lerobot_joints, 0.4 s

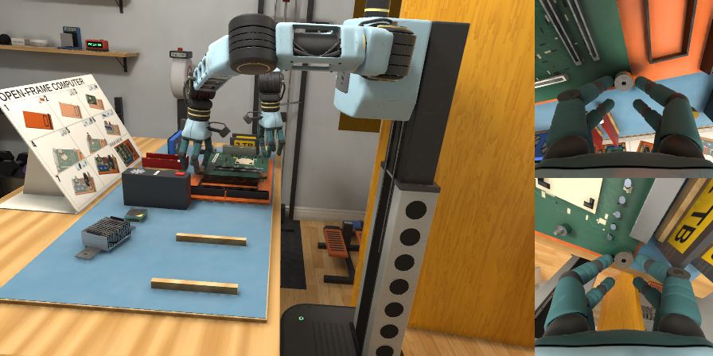R joints 94 48 -118 133 -102 73 -28, 298 -149 55, -8 -4 -100, 40 -92 0, 27, tips 18 -22 131, 19 22 131, -19 21 131, -19 -21 131. L joints 92 18 -113 84 90 -65 -38, 508 50 55, 9 -2 -100, 24 97 0, 27, tips 18 22 131, 19 -21 131, -19 -22 131, -19 22 131. Torso joints 748. Base. Camera 289 1030 396, 1 -94 -35, -100 -4 6
{"right_j1.pos": 93.5, "right_j2.pos": 48.1, "right_j3.pos": -117.7, "right_j4.pos": 133.4, "right_j5.pos": -101.7, "right_j6.pos": 72.7, "right_j7.pos": -27.6, "right_grip.pos": 24, "right_thumb_x.pos": 18.5, "right_thumb_y.pos": -21.8, "right_thumb_z.pos": 130.7, "right_index_x.pos": 18.6, "right_index_y.pos": 21.7, "right_index_z.pos": 131.2, "right_middle_x.pos": -18.6, "right_middle_y.pos": 21.0, "right_middle_z.pos": 130.7, "right_ring_x.pos": -18.6, "right_ring_y.pos": -21.4, "right_ring_z.pos": 130.9, "left_j1.pos": 92.3, "left_j2.pos": 18.5, "left_j3.pos": -112.8, "left_j4.pos": 84.2, "left_j5.pos": 90.1, "left_j6.pos": -65.1, "left_j7.pos": -37.9, "left_grip.pos": 24, "left_thumb_x.pos": 18.5, "left_thumb_y.pos": 21.7, "left_thumb_z.pos": 130.8, "left_index_x.pos": 18.6, "left_index_y.pos": -21.4, "left_index_z.pos": 131.1, "left_middle_x.pos": -18.6, "left_middle_y.pos": -21.6, "left_middle_z.pos": 130.9, "left_ring_x.pos": -18.6, "left_ring_y.pos": 21.5, "left_ring_z.pos": 130.9, "t1.pos": 748.0, "forward.pos": 0.0, "left.pos": 0.0, "turn_left.pos": 0.0}

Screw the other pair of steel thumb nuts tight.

{"right_j1.pos": 94.6, "right_j2.pos": 47.5, "right_j3.pos": -118.7, "right_j4.pos": 133.4, "right_j5.pos": -101.9, "right_j6.pos": 73.0, "right_j7.pos": -40.2, "right_grip.pos": 5, "right_thumb_x.pos": 18.5, "right_thumb_y.pos": -16.4, "right_thumb_z.pos": 130.7, "right_index_x.pos": 18.6, "right_index_y.pos": 15.1, "right_index_z.pos": 130.4, "right_middle_x.pos": -18.6, "right_middle_y.pos": 15.2, "right_middle_z.pos": 130.4, "right_ring_x.pos": -18.6, "right_ring_y.pos": -15.1, "right_ring_z.pos": 130.3, "left_j1.pos": 92.7, "left_j2.pos": 18.2, "left_j3.pos": -113.1, "left_j4.pos": 84.0, "left_j5.pos": 90.3, "left_j6.pos": -65.8, "left_j7.pos": -24.6, "left_grip.pos": 6, "left_thumb_x.pos": 18.5, "left_thumb_y.pos": 18.9, "left_thumb_z.pos": 130.9, "left_index_x.pos": 18.6, "left_index_y.pos": -16.5, "left_index_z.pos": 131.1, "left_middle_x.pos": -18.6, "left_middle_y.pos": -14.1, "left_middle_z.pos": 130.4, "left_ring_x.pos": -18.6, "left_ring_y.pos": 13.7, "left_ring_z.pos": 130.4, "t1.pos": 747.9, "forward.pos": 0.0, "left.pos": 0.1, "turn_left.pos": 0.0}
